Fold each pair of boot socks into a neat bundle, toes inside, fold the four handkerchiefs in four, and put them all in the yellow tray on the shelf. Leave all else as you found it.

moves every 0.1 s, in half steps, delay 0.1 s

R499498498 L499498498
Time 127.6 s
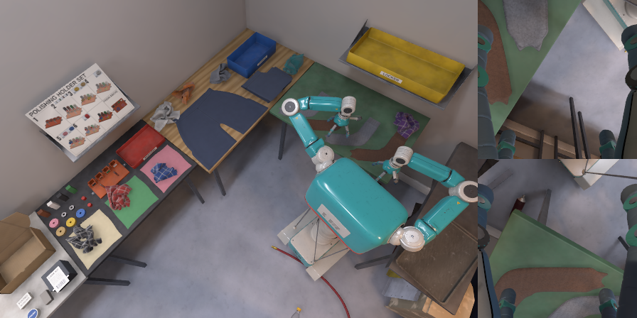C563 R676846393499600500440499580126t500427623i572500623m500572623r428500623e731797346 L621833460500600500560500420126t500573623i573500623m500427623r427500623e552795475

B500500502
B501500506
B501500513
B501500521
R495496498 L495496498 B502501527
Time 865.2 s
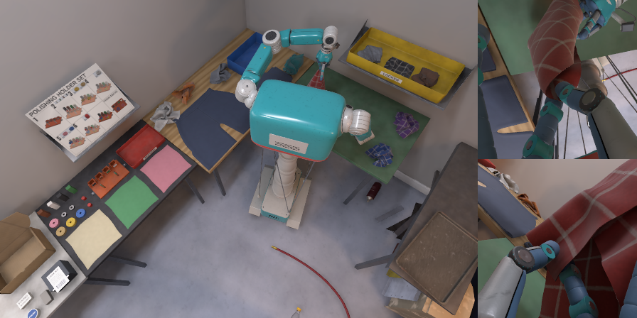C563 R602853527406481527527500596000t500493625i596500608m500506628r404500608e654830448 L599783531500600500599500484000t500507625i575500622m500499626r417500619e529743543

Rt500511493i498500502m500481491r502500502
Rt500516490i495500504m500474486r505500504
Rt500517490i493500505m500474485r507500505
Ri495500504r505500504
Ri495500504r505500504
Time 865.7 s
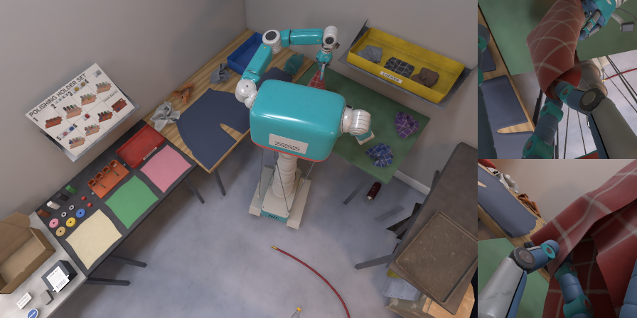C563 R602853527406481527527500596000t500493625i592500612m500505627r408500612e654830448 L599783531500600500599500484000t500507625i575500622m500499626r417500619e529743543

Ri494500504r506500504
hold
Ri494500504r506500504
Ri494500503r506500503
Ri494500503r505500503
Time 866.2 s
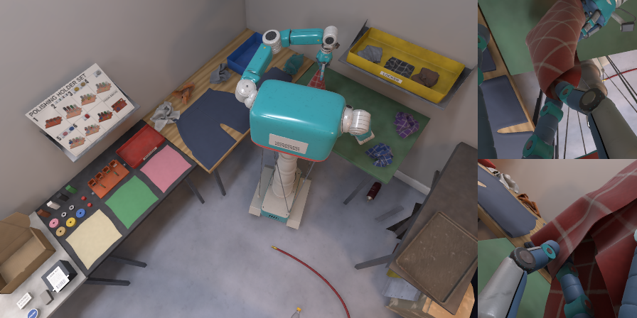C563 R602853527406481527527500596000t500493625i584500618m500505627r416500618e654830448 L599783531500600500599500484000t500507625i575500622m500499626r417500619e529743543

hold
Ri496500502r503500502
Rr502500501
hold
hold
hold
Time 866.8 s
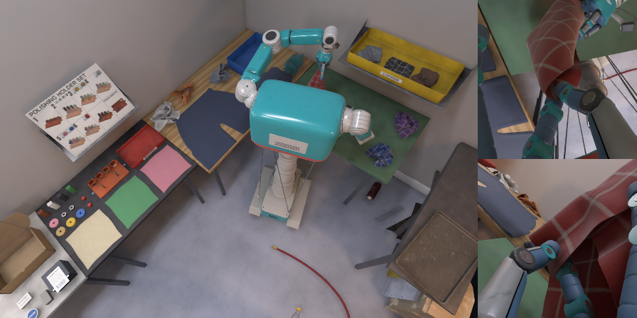C563 R602853527406481527527500596000t500493625i576500622m500505627r422500621e654830448 L599783531500600500599500484000t500507625i575500622m500499626r417500619e529743543

Ri499500500r501500500
hold
Rr501500500
R498496501500502500500r501500500 L496498497
R499494503499504498500 L494496496
R498494505496508496500 L490496494
R499492507495512494500 L485494492500502500500
R498486510493514490500 L479494490499504498500
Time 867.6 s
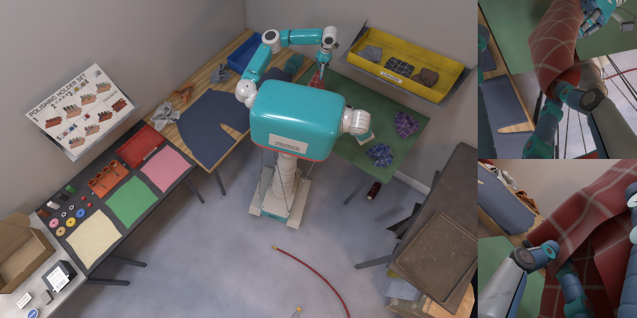C563 R602852528406483530530501595000t500493625i575500622m500505627r425500622e654831446 L597783531500600500599500484000t500507625i575500622m500499626r417500619e528743544

R498484514492518488500 L474492488499504498500
R496484518492520488500 L474494488499504498500
R497484517489520488500 L474494488499504498500
R496484515489520488500 L474496488499504498500
R496484515489520488500 L474496488499504498500
